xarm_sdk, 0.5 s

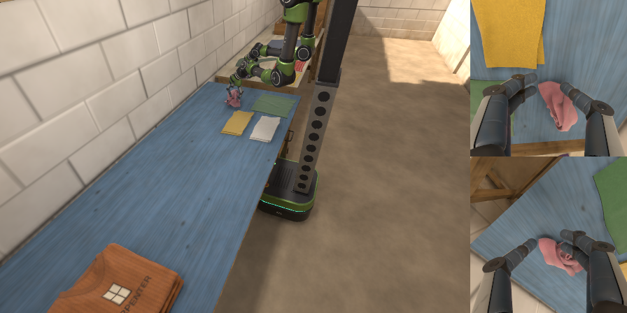R 486 -306 952, 14 0 -99, -86 50 -12, 36, tips 0 -27 145, 12 26 147, -12 26 146. L 467 -2 927, 11 0 -99, 99 0 11, 36, tips 0 27 146, 12 -26 147, -12 -26 147. Base. Camera -127 1414 1725, 29 -69 -67, -93 -37 -2
right.set_servo_cartesian([485.5, -305.6, 952.1, -173.1, 4.0, -119.7])
right.set_gripper_position(243)
right.move_thumb(0.0, -27.2, 145.5)
right.move_index(11.5, 26.0, 146.6)
right.move_middle(-11.5, 25.9, 146.5)
left.set_servo_cartesian([467.3, -1.5, 926.8, 173.8, 0.0, 89.8])
left.set_gripper_position(241)
left.move_thumb(0.0, 26.9, 145.7)
left.move_index(11.5, -25.8, 146.8)
left.move_middle(-11.5, -26.0, 146.7)
base.move(0.0, 0.0, 0.0)

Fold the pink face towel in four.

right.set_servo_cartesian([455.8, -302.5, 952.4, -173.2, 4.0, -119.7])
right.move_thumb(0.0, -27.0, 145.5)
right.move_index(11.5, 25.8, 146.9)
right.move_middle(-11.5, 26.1, 146.5)
left.set_servo_cartesian([487.9, -81.1, 877.5, 179.8, 0.0, 89.8])
left.set_gripper_position(242)
left.move_thumb(0.0, 27.1, 145.9)
left.move_index(11.5, -26.3, 146.5)
left.move_middle(-11.5, -26.4, 146.5)
base.move(0.0, 0.1, 0.0)
